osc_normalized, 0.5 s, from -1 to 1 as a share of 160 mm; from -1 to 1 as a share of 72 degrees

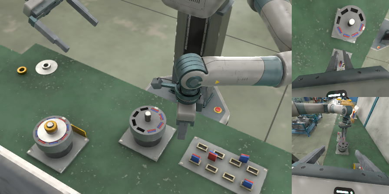R 628 -99 319, -4 86 -51, 100 1 -5, 128. L 647 286 123, 0 0 -100, -89 -46 0, 21. Camera 1182 504 936, -55 -36 -75, -55 84 0

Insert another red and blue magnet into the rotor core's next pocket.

[0.001, 0.002, 0.000, 0.000, 0.000, 0.000, -1.00, -0.161, 0.459, -0.174, -0.003, -0.001, -0.250, 0.67]
